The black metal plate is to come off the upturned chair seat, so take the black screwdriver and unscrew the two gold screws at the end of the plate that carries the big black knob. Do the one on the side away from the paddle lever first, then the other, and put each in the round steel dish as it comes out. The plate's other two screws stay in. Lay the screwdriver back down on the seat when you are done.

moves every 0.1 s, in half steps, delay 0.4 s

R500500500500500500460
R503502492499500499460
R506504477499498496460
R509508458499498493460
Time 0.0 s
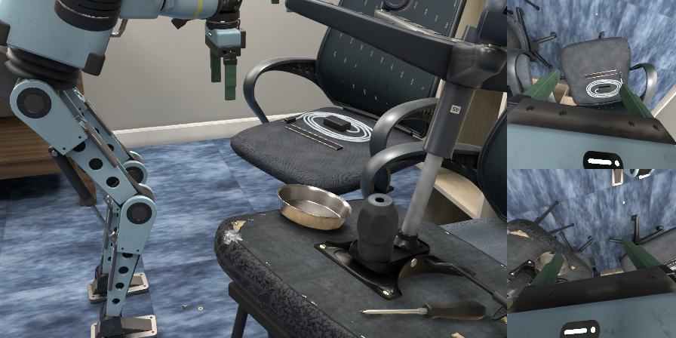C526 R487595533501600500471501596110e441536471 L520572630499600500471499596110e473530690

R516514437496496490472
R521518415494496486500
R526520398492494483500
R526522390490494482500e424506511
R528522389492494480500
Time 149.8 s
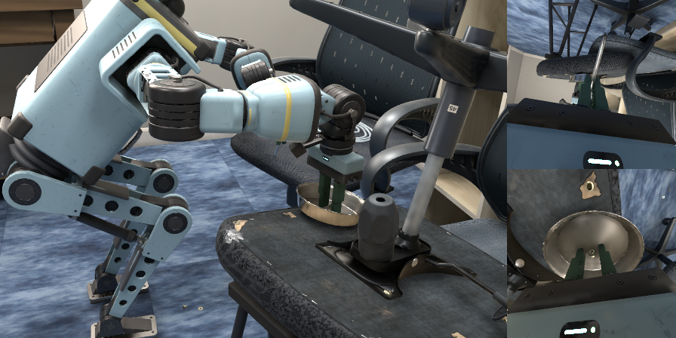C526 R542646499498600497443501582026e470585477 L520641569529550419594500534004e489620690

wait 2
R499496499
R496490496
R486484489
R478482483
R468484476e466472497
R463488471
R465490473
R469492477
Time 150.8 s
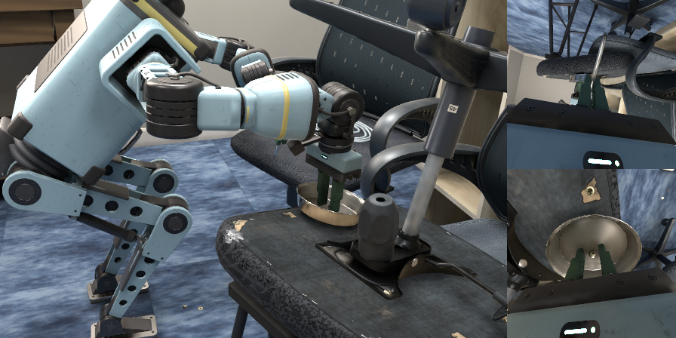C526 R540644498498600497443501582026e467582477 L520641569529550419594500534004e489620690

R475494483
R478494483
R479494484
R479494484
R480494486
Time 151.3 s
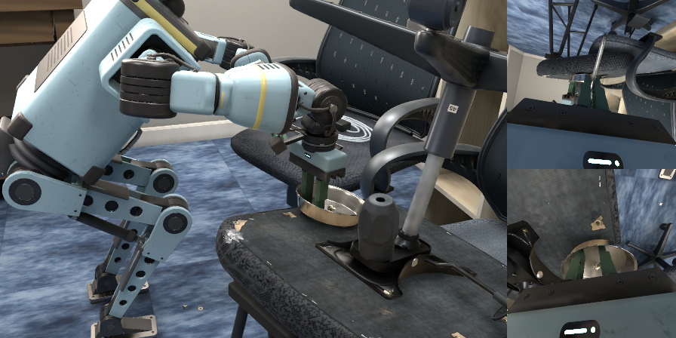C526 R531641491498600497443501582026e457574477 L520641569529550419594500534004e489620690

R480494486
R486496489
R490498493
hold
R497500497
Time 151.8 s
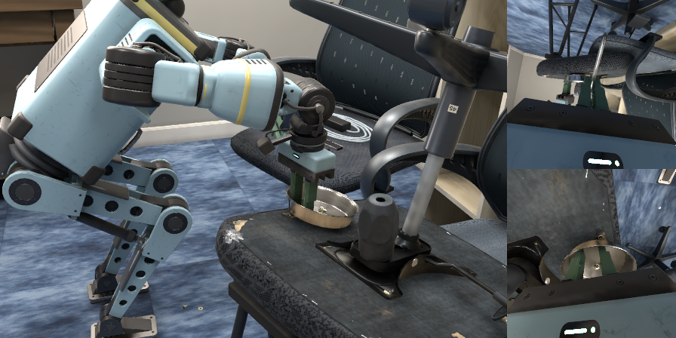C526 R526640487498600497443501582026e451570477 L520641569529550419594500534004e489620690

hold
R499500499
hold
R500500500499500501474
R503496500
R508492503500500500500
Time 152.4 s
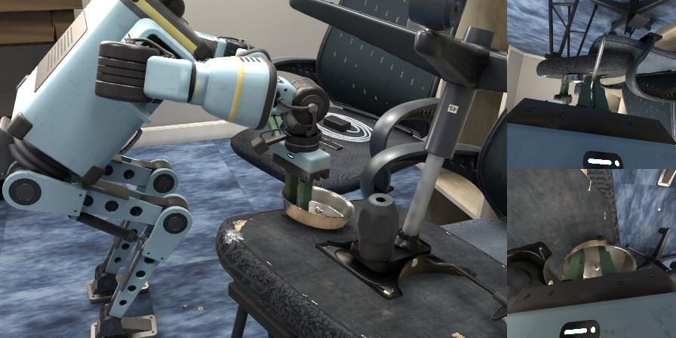C526 R524639486498600497443501582026e450570478 L520641569529550419594500534004e489620690

R514482503
R517470500
R520456489499496493500
R521446476496492484500
R517440461493486473500
R515436449489482463500
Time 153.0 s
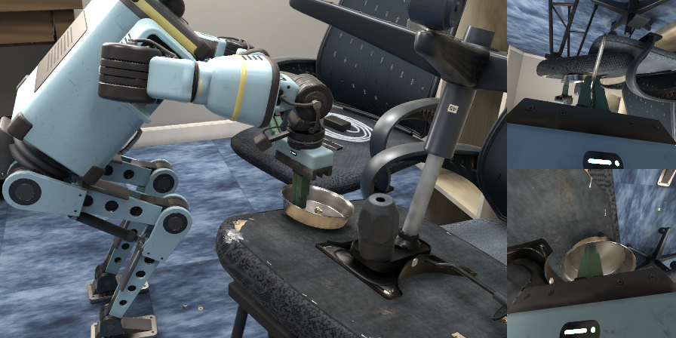C526 R526636486498600497443501582000e452570477 L520641569529550419594500534004e489620690

R513432442485478456500
R513432439482476453500e421510505
R512432438479476450500
R510432439476476450500
R510426445475478452500
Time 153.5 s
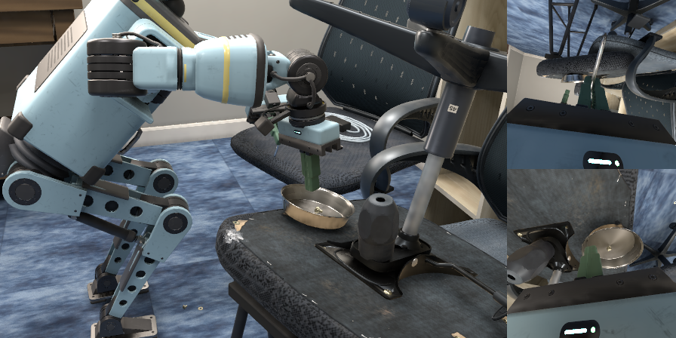C526 R531620477521597491437520575000e440567479 L520641569529550419594500534004e489620690

R513424451472480452500
R515420458468484453500
R514416466466488454500
R513412473466490454500
R513410476464492454500
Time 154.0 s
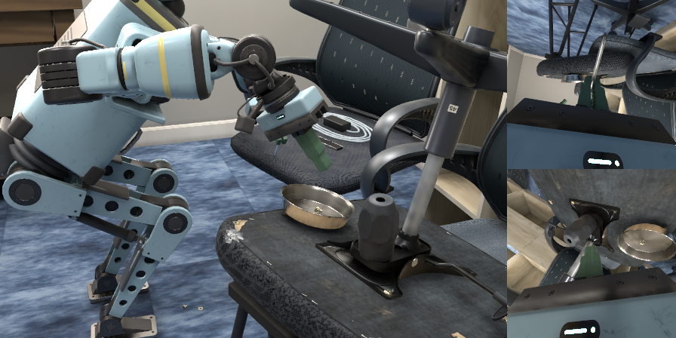C526 R534601461564575482441563551000e422575480 L520641569529550419594500534004e489620690

R512410475464494454500e489538497
R510408476462496456500e497542494
R510408476462500456500e509542492
R509410477462502456500e517550489
R510414476462506459500e533558485
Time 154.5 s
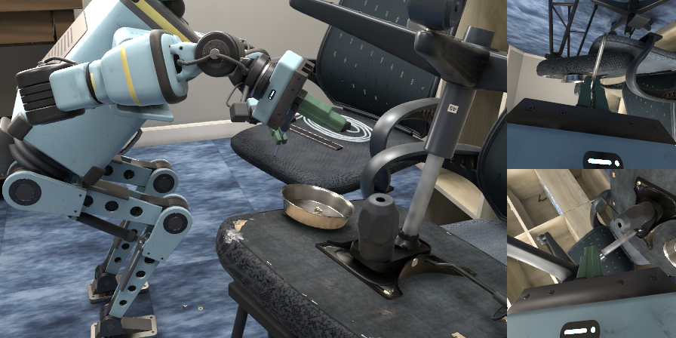C526 R537577452590533472471594519000e415584481 L520641569529550419594500534004e489620690

R514420475464510463500e557564481
R530440476469516477500e578560479
R543458475476524490500e591542481
R551478475483530503500
R553494479490532510500
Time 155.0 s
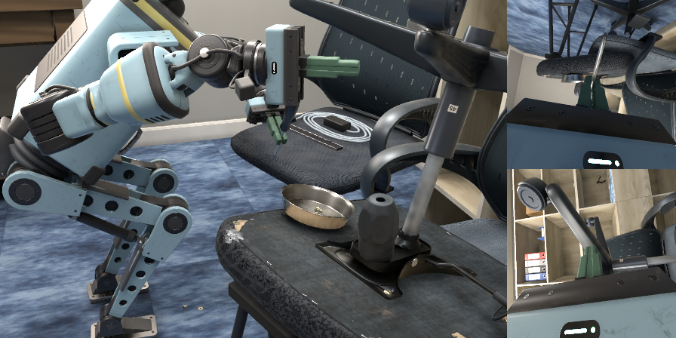C526 R540553446593485467510598484000e423597477 L520641569529550419594500534004e489620690

R544504485496526513500
R533506488498520510500
R516504493499512507500
R506504497500504503500
R500502500
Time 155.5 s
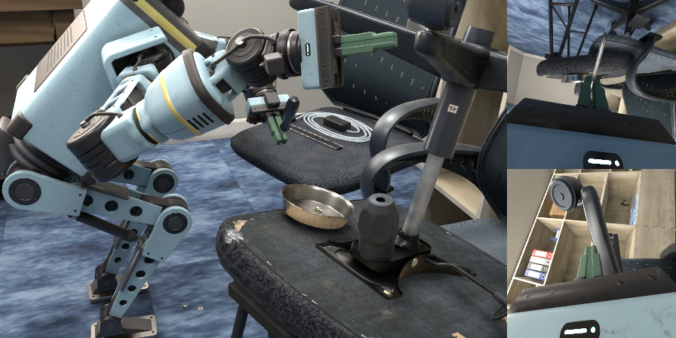C526 R552546440584476451505593464000e443601474 L520641569529550419594500534004e489620690

hold
R500500500
R503500497
R507502496
R510504493
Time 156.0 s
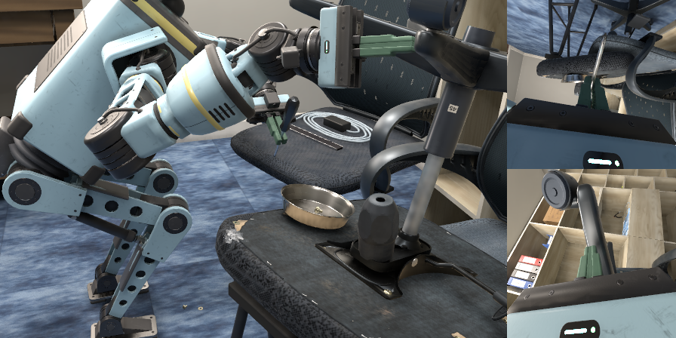C526 R555546439581479445499593463000e446600473 L520641569529550419594500534004e489619690

R513504490
R514504489
R514504492
R514502492
R513502490
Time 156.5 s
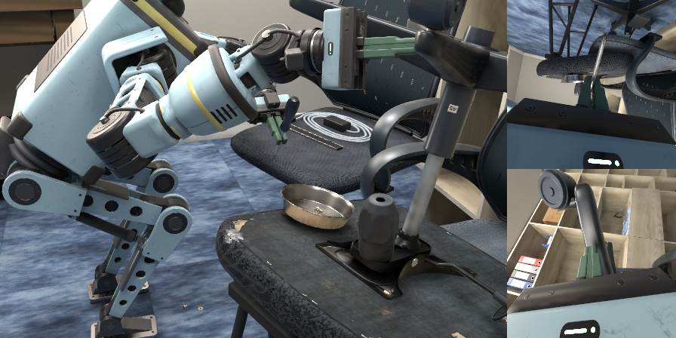C526 R557547437581479445499593463000e447599473 L520641569529550419594500534004e489619690

R511502492
R511502492
R513502493
R513502493
R511502492
